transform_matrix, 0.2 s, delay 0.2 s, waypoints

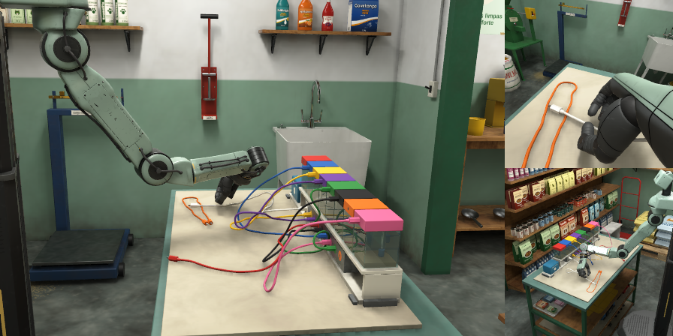R 566 202 41, -44 18 -88, 28 96 6, 5, tips 23 39 128, 24 74 130, 8 52 90, -13 48 80. Base. Camera 31 -1440 595, 37 90 -24, 93 -37 2
matrix: -0.854 0.282 -0.438 0.566 0.223 0.958 0.182 0.202 0.471 0.058 -0.880 0.041; gripper: 0.005; thumb: 0.023 0.039 0.128; index: 0.024 0.074 0.130; middle: 0.008 0.052 0.090; ring: -0.013 0.048 0.080
base: 0.000 0.000 0.000

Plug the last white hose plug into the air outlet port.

matrix: -0.850 0.298 -0.435 0.533 0.237 0.953 0.189 0.226 0.471 0.057 -0.881 0.031; gripper: 0.006; thumb: 0.022 0.039 0.129; index: 0.024 0.073 0.130; middle: 0.008 0.052 0.089; ring: -0.014 0.048 0.080
